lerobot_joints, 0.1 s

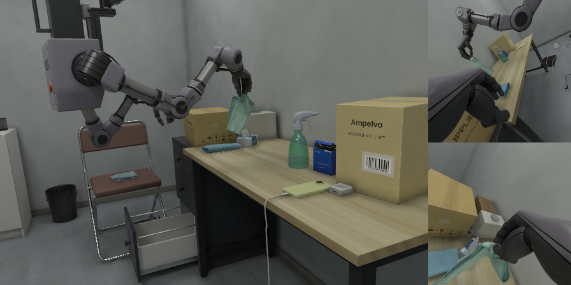R joints 56 -4 81 25 -92 -24, 705 -150 1028, 20 14 -97, 77 59 24, 2, tips 15 41 122, 21 57 125, 5 58 124, -11 53 121, -30 54 109. L joints 11 14 133 61 -97 -26, 439 151 901, 13 -28 -95, -42 85 -31, 32, tips 15 -23 124, 23 -70 126, 5 -70 125, -13 -71 122, -33 -71 109. Torso joints 347. Base. Camera -217 -1415 1108, 51 84 -19, 85 -52 -6
{"right_j1.pos": 56.4, "right_j2.pos": -3.7, "right_j3.pos": 81.1, "right_j4.pos": 24.5, "right_j5.pos": -92.3, "right_j6.pos": -24.0, "right_grip.pos": 2, "right_thumb_x.pos": 15.4, "right_thumb_y.pos": 40.7, "right_thumb_z.pos": 122.3, "right_index_x.pos": 21.3, "right_index_y.pos": 56.8, "right_index_z.pos": 125.0, "right_middle_x.pos": 5.0, "right_middle_y.pos": 57.9, "right_middle_z.pos": 124.4, "right_ring_x.pos": -11.3, "right_ring_y.pos": 53.5, "right_ring_z.pos": 121.5, "right_little_x.pos": -29.6, "right_little_y.pos": 54.2, "right_little_z.pos": 109.1, "left_j1.pos": 11.3, "left_j2.pos": 14.5, "left_j3.pos": 133.5, "left_j4.pos": 61.2, "left_j5.pos": -96.9, "left_j6.pos": -26.5, "left_grip.pos": 33, "left_thumb_x.pos": 15.2, "left_thumb_y.pos": -23.4, "left_thumb_z.pos": 124.3, "left_index_x.pos": 22.5, "left_index_y.pos": -70.1, "left_index_z.pos": 125.6, "left_middle_x.pos": 5.0, "left_middle_y.pos": -70.3, "left_middle_z.pos": 125.1, "left_ring_x.pos": -12.9, "left_ring_y.pos": -71.0, "left_ring_z.pos": 122.0, "left_little_x.pos": -33.1, "left_little_y.pos": -71.1, "left_little_z.pos": 109.4, "t1.pos": 346.6, "forward.pos": 0.0, "left.pos": 0.0, "turn_left.pos": 0.0}

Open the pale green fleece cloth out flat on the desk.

{"right_j1.pos": 52.1, "right_j2.pos": -4.3, "right_j3.pos": 87.2, "right_j4.pos": 26.2, "right_j5.pos": -95.4, "right_j6.pos": -25.0, "right_grip.pos": 0, "right_thumb_x.pos": 15.9, "right_thumb_y.pos": 48.7, "right_thumb_z.pos": 119.3, "right_index_x.pos": 20.3, "right_index_y.pos": 50.3, "right_index_z.pos": 122.7, "right_middle_x.pos": 5.0, "right_middle_y.pos": 56.7, "right_middle_z.pos": 123.7, "right_ring_x.pos": -11.4, "right_ring_y.pos": 53.4, "right_ring_z.pos": 121.5, "right_little_x.pos": -29.8, "right_little_y.pos": 54.2, "right_little_z.pos": 109.1, "left_j1.pos": 11.3, "left_j2.pos": 14.4, "left_j3.pos": 133.5, "left_j4.pos": 61.1, "left_j5.pos": -96.9, "left_j6.pos": -26.5, "left_grip.pos": 33, "left_thumb_x.pos": 15.3, "left_thumb_y.pos": -23.2, "left_thumb_z.pos": 124.3, "left_index_x.pos": 23.0, "left_index_y.pos": -70.1, "left_index_z.pos": 125.6, "left_middle_x.pos": 5.0, "left_middle_y.pos": -70.4, "left_middle_z.pos": 125.1, "left_ring_x.pos": -13.4, "left_ring_y.pos": -71.1, "left_ring_z.pos": 122.0, "left_little_x.pos": -32.9, "left_little_y.pos": -71.3, "left_little_z.pos": 109.4, "t1.pos": 346.5, "forward.pos": -0.2, "left.pos": -0.1, "turn_left.pos": 0.0}
